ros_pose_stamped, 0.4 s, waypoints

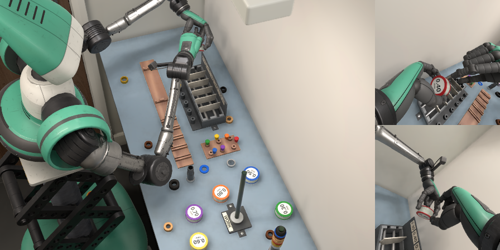R 579 109 240, 55 39 -74, 39 66 64, 21, tips 15 22 124, 15 72 126, 6 44 74, -10 40 66, -22 39 60. L 614 141 195, -38 -66 -65, -87 50 0, 52, tips 15 -11 124, 24 -78 125, 6 -78 125, -10 -42 56, -22 -42 51. Base. Camera -47 -1054 1540, 27 53 -80, 89 -46 0
right_pose: {position: {x: 0.5794, y: 0.1087, z: 0.2401}, orientation: {x: 0.291, y: 0.886, z: 0.292, w: 0.213}}
right_gripper: {position: 0.0211}
right_thumb: {thumb_x: 0.0148, thumb_y: 0.0217, thumb_z: 0.1244}
right_index: {index_x: 0.0151, index_y: 0.0719, index_z: 0.1256}
right_middle: {middle_x: 0.0059, middle_y: 0.0436, middle_z: 0.0741}
right_ring: {ring_x: -0.0102, ring_y: 0.0404, ring_z: 0.0659}
right_little: {little_x: -0.0217, little_y: 0.0388, little_z: 0.0595}
left_pose: {position: {x: 0.6144, y: 0.1413, z: 0.1950}, orientation: {x: 0.453, y: -0.787, z: 0.211, w: 0.363}}
left_gripper: {position: 0.0518}
left_thumb: {thumb_x: 0.0153, thumb_y: -0.0109, thumb_z: 0.1243}
left_index: {index_x: 0.0236, index_y: -0.0776, index_z: 0.1254}
left_middle: {middle_x: 0.0060, middle_y: -0.0778, middle_z: 0.1254}
left_ring: {ring_x: -0.0099, ring_y: -0.0422, ring_z: 0.0560}
left_little: {little_x: -0.0218, little_y: -0.0419, little_z: 0.0507}
base: {forward: 0.0000, left: 0.0000, turn_left: 0.000}

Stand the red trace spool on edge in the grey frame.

right_pose: {position: {x: 0.5993, y: 0.1217, z: 0.2146}, orientation: {x: 0.286, y: 0.885, z: 0.296, w: 0.217}}
right_thumb: {thumb_x: 0.0150, thumb_y: 0.0217, thumb_z: 0.1244}
right_index: {index_x: 0.0149, index_y: 0.0720, index_z: 0.1255}
right_middle: {middle_x: 0.0058, middle_y: 0.0436, middle_z: 0.0740}
right_ring: {ring_x: -0.0102, ring_y: 0.0404, ring_z: 0.0656}
right_little: {little_x: -0.0212, little_y: 0.0393, little_z: 0.0592}
left_pose: {position: {x: 0.6146, y: 0.1412, z: 0.1951}, orientation: {x: 0.453, y: -0.786, z: 0.211, w: 0.363}}
left_gripper: {position: 0.0374}
left_thumb: {thumb_x: 0.0162, thumb_y: -0.0262, thumb_z: 0.1226}
left_index: {index_x: 0.0228, index_y: -0.0693, index_z: 0.1244}
left_middle: {middle_x: 0.0060, middle_y: -0.0705, middle_z: 0.1240}
left_ring: {ring_x: -0.0101, ring_y: -0.0425, ring_z: 0.0560}
left_little: {little_x: -0.0214, little_y: -0.0420, little_z: 0.0506}
base: {forward: 0.0000, left: -0.0001, turn_left: 0.000}
